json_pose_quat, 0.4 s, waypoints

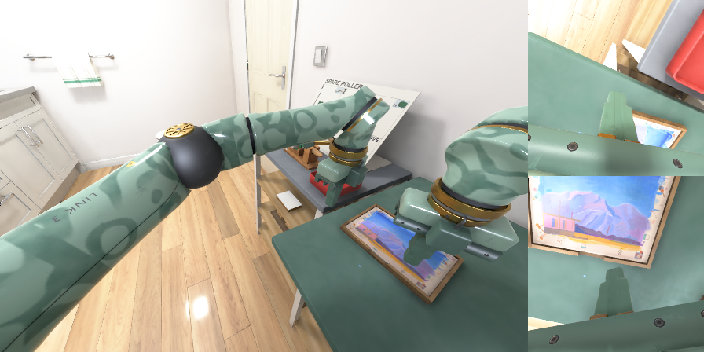R 493 -189 71, 1 0 -100, -34 -94 0, 0. L 608 -56 68, 1 1 -100, 79 -62 0, 0. Base. Camera 259 22 369, 79 21 -58, 26 -97 0
{"right": {"position": [0.493, -0.189, 0.071], "rotation": [0.002, 0.985, -0.175, 0.004], "gripper": 0.000}, "left": {"position": [0.608, -0.056, 0.068], "rotation": [0.003, -0.899, -0.437, -0.004], "gripper": 0.000}, "base": [0.000, 0.000, 0.000]}

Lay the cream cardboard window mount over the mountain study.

{"right": {"position": [0.461, -0.122, 0.071], "rotation": [-0.001, 0.990, 0.144, 0.002]}, "left": {"position": [0.619, -0.061, 0.068], "rotation": [0.006, -0.979, -0.202, -0.007]}, "base": [0.000, 0.000, 0.001]}
